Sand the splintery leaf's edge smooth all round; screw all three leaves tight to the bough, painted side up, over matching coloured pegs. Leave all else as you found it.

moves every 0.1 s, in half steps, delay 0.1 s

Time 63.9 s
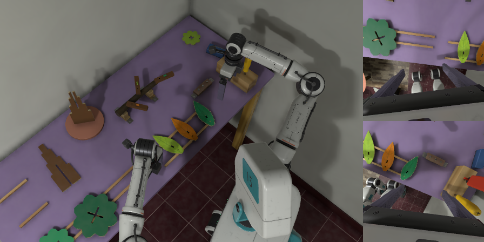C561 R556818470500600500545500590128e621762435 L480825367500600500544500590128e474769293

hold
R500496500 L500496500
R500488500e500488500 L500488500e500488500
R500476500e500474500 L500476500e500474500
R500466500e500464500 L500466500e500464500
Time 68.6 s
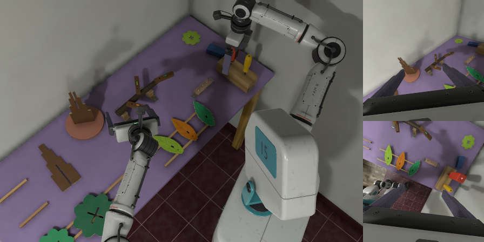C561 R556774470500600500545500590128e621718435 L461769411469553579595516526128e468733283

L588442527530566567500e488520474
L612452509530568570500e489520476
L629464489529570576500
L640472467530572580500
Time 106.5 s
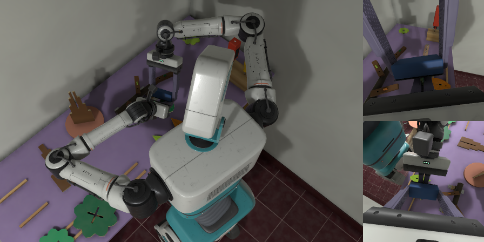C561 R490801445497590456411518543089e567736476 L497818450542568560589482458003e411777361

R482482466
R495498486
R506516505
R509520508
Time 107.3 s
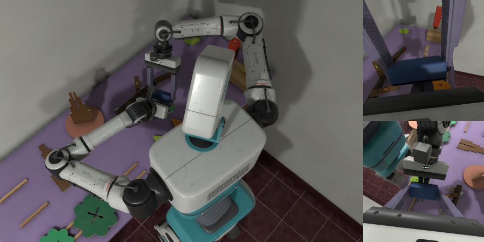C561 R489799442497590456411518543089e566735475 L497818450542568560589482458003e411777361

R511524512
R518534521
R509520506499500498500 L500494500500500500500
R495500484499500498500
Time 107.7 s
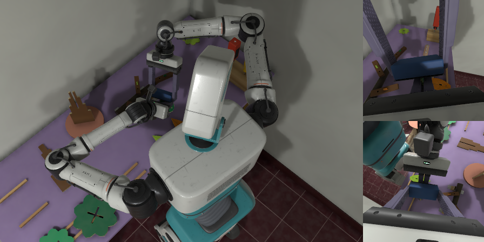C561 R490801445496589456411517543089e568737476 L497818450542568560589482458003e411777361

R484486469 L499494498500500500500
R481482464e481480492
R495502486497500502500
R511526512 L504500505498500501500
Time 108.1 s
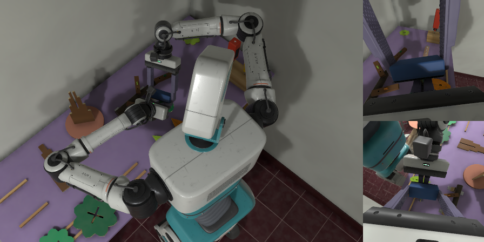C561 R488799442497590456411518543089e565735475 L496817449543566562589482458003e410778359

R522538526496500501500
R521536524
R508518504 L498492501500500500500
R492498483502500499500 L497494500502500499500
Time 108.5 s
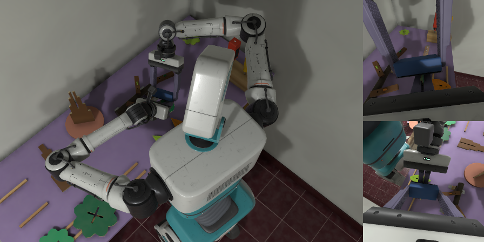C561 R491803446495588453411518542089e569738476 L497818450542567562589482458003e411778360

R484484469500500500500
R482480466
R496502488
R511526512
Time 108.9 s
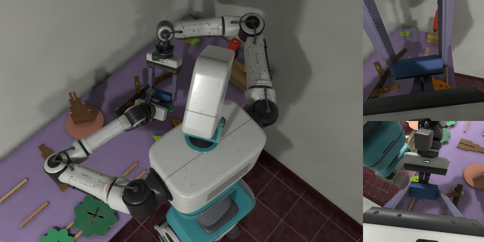C561 R489800443496589455411518543089e567736475 L496817449543565563589482458003e410778358

R522538526496500501500 L504498505498500501500
R521536524
R508518504 L499494498500500500500
R494498485502500499500 L497494500502500499500
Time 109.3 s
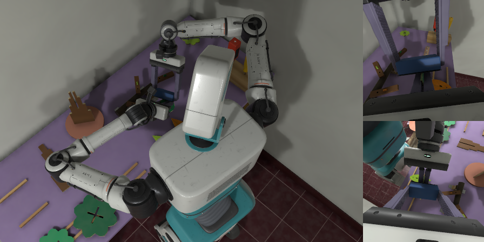C561 R492804447495587452411518542089e570740477 L497818450542565563589482458003e411779360

R486484471
R482480466
R496500488 L502500503
R511524512494500502500 L502500503498500501500
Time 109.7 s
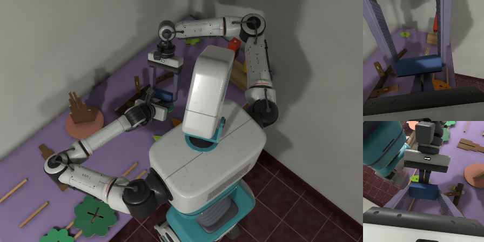C561 R490802444495588454411518543089e568737476 L496817449543564564589482458003e410779358

R521538524
R520538523
R507516502 L498494501502500499500
R494496485502500499500
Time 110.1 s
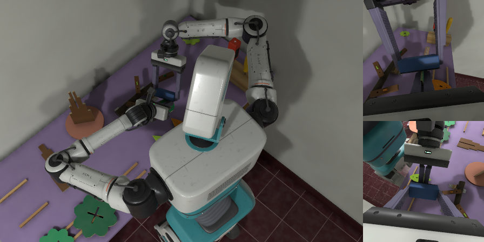C561 R493806448494587451411518542089e572741477 L497818450543565563589482458003e410779359

R486482471 L498494501502500499500
R482478466 L501498502
R494498485
R508518504
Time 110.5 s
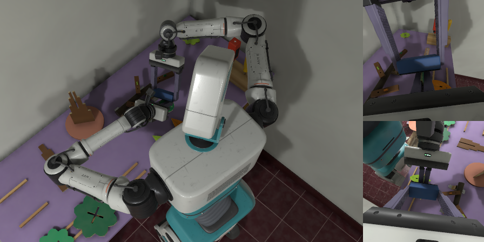C561 R491803445495588453411518543089e569739476 L496817449543563565589482458003e410779357

R510522507
hold
hold
hold
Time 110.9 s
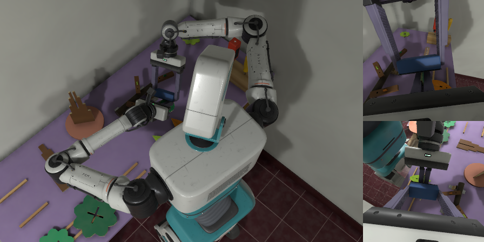C561 R492804447494587451411518543089e571740477 L497818450543564564589482458003e410779358

R511528512500500500500
R518540521497500500500 L500494500502500499500
R510522507497500500500 L500492503503500498500
R496498485500500500500
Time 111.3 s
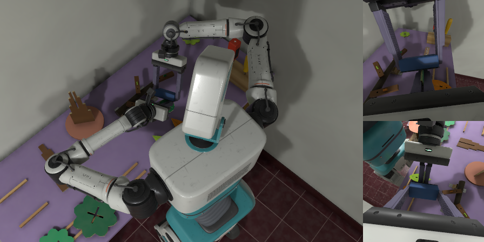C561 R494808449493586449411518543089e573743478 L497818450543563564589482458003e410780358

R484482469 L498494501503498500500
R481478464 L500498503
R496500485496500501500 L502500503500500500500
R512526509 L504500505
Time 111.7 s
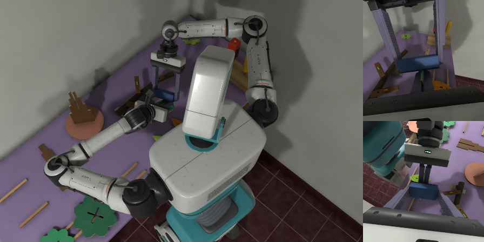C561 R492804446494587451411518543089e571740477 L496817449543561566589482458003e410781356

R521540522496500501500 L504498505500500500500
R521540522
R506518501498500501500 L498494501503500498500
R492494483
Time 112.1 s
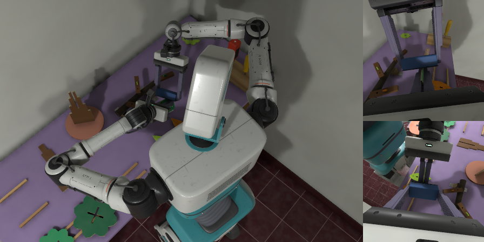C561 R495809450492585448411518543089e574744478 L497818450543562566589482458003e410781357

R484480469
R483478468e482482496
R496502488496500501500e497498500 L502498503502500499500
R513528510e512516503
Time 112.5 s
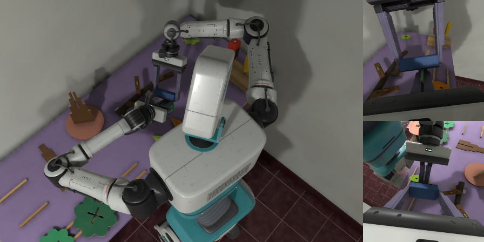C561 R492805447492586449411518543089e572742477 L496817449544560567589482458003e410781356

R522542523496500501500 L504496505502500499500
R520538520
R506518501 L501494502503498498500
R492494483500500500500
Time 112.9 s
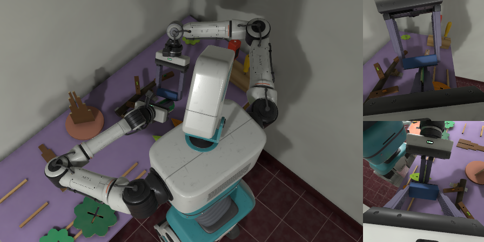C561 R495810451491584446411518542089e575745478 L497818450544560567589482458003e410782356

R483478470498500501500 L500494500504500499500
R483476468
R492496483496500501500 L502498503502500499500
R504514499 L504498505502500499500
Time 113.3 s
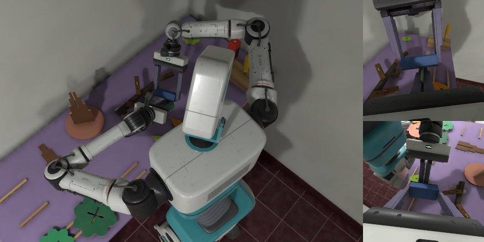C561 R493807448491584447411517543089e574743478 L497817449544558569589482458003e410783354

R506524508
R506526508497500500500 L502496503502500499500
R502512496496500501500 L501494502503500498500
R501498484 L500492503506500498500
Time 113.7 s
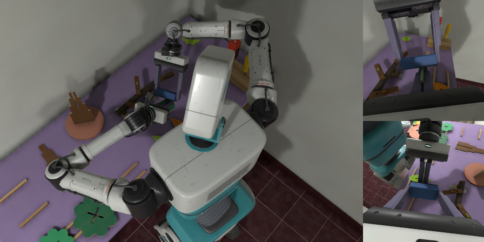C561 R494809450490582444411518542089e574745478 L497817450544557569589482458003e410784354

R509490476498500501500
R517490472 L500498503502498499500
R505502486
R488512501
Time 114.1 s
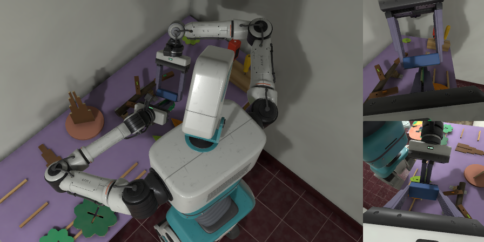C561 R495807448489582444411517543089e577745478 L497817449545555570589482458003e410785353

R485514504
hold
L506494501
hold
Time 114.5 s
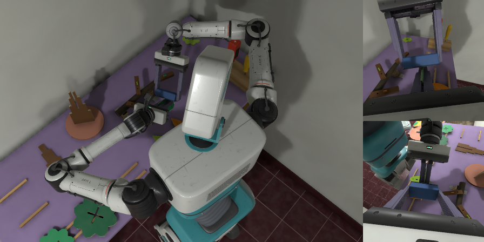C561 R494808449490582443411518542089e575745478 L496817450544556571589482459003e410785353

R498504497
R500486510
R503470520 L506496501499500496500
R502476516502500499500 L502506496485488484500
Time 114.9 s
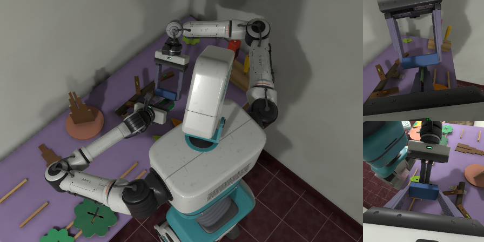C561 R494806450490582443411518542089e575745478 L497816450544555571589482458003e410785353

R502490506506500498500 L499508496472474469500
R500498500509498496500 L498508494460460457500
R500500500509498496500 L498506494453452450500
R500500500511498494500 L499506496450450447500
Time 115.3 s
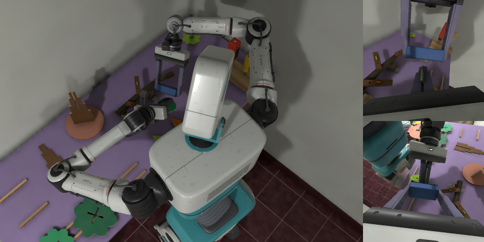C561 R494803452491584446411518543089e574743478 L497817450544559568588457481003e412788354

R500500500511498494500 L499506496453448448500
R500500500511498494500 L499506496453446450500
R499498498509498496500 L499504496453444450500
R500498500509498496500 L499504496453442450500
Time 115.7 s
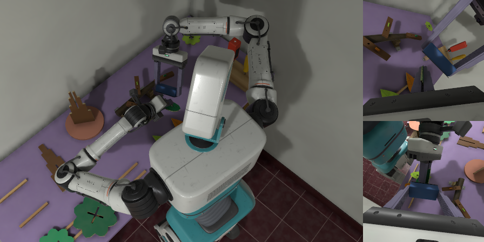C561 R494803452496588453411518543089e572740477 L497818449543566562561428534003e416794357

R500500500509498496500 L499504496454440452500
R499500498511498494500 L498504497454440455500
R500500500511498494500 L499506496455438456500
R500500500511498494500 L499504496455436456500
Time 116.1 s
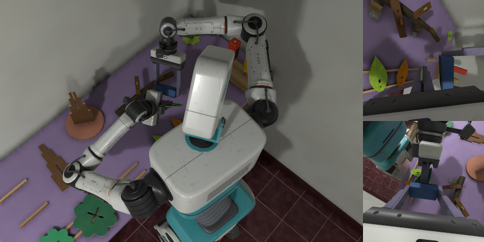C561 R494803452500592460412518543089e569737476 L496819448541572556508436576003e420799360

R500498500509498496500 L499504496454436459500
R500498500510496497500 L496504495456436461500
R500500500512496496500 L499504496456434461500
R499500498511498494500e484480492 L499504496457432462500
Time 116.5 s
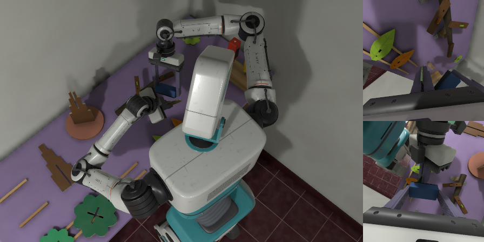C561 R494803452504595469411518542089e566733474 L496820447539578549445477581003e427804365

R499498498509500496500 L498504497458432467500
R500498500508498497500 L498504497465442474500
R500500500505498496500 L500502497476458481500
R500500500503500498500 L500500497487478490500
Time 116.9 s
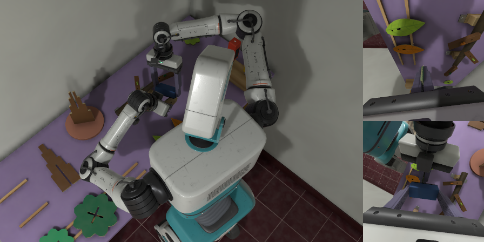C561 R494803451507597475411518542089e564731473 L495821446537583543415511552003e431806367

hold
L500500500
L501500502500500500500
R499500498
